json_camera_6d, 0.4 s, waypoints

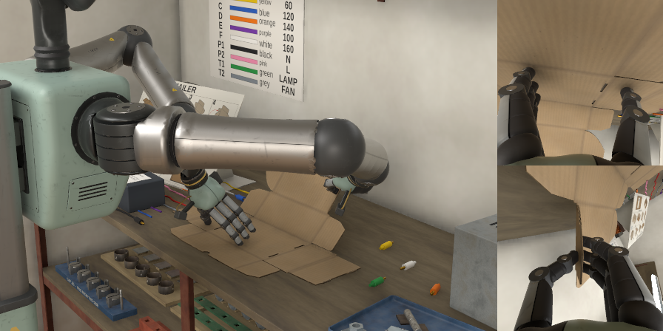R 219 40 1873, -12 16 98, -93 -37 -5, 0, tips 0 -10 143, 23 8 147, 0 5 146, -23 2 144. L -57 147 1951, 42 75 51, -63 -16 76, 126, tips 0 76 145, 23 -75 146, 0 -74 147, -23 -74 147. Base. Camera 1591, -1 -96 -30
{"right": {"position": [0.219, 0.040, 1.873], "rotation": [-0.358, 0.914, -0.190, -0.926, -0.374, -0.054], "gripper": 0.000, "thumb": [0.000, -0.010, 0.143], "index": [0.023, 0.008, 0.147], "middle": [0.000, 0.005, 0.146], "ring": [-0.023, 0.002, 0.144]}, "left": {"position": [-0.057, 0.147, 1.951], "rotation": [-0.654, 0.641, -0.402, -0.626, -0.162, 0.763], "gripper": 0.126, "thumb": [0.000, 0.076, 0.145], "index": [0.023, -0.075, 0.146], "middle": [0.000, -0.074, 0.147], "ring": [-0.023, -0.074, 0.147]}, "base": [0.000, 0.000, 0.000]}

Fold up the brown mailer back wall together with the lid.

{"right": {"position": [0.173, 0.041, 1.829], "rotation": [-0.013, 0.995, -0.101, -0.971, -0.037, -0.238], "gripper": 0.000, "thumb": [0.000, 0.015, 0.128], "index": [0.023, -0.011, 0.137], "middle": [0.000, -0.010, 0.138], "ring": [-0.023, -0.008, 0.139]}, "left": {"position": [-0.057, 0.154, 1.954], "rotation": [-0.643, 0.643, -0.417, -0.642, -0.155, 0.751], "gripper": 0.117, "thumb": [0.000, 0.066, 0.148], "index": [0.023, -0.058, 0.151], "middle": [0.000, -0.074, 0.147], "ring": [-0.023, -0.074, 0.147]}, "base": [0.000, 0.000, 0.000]}
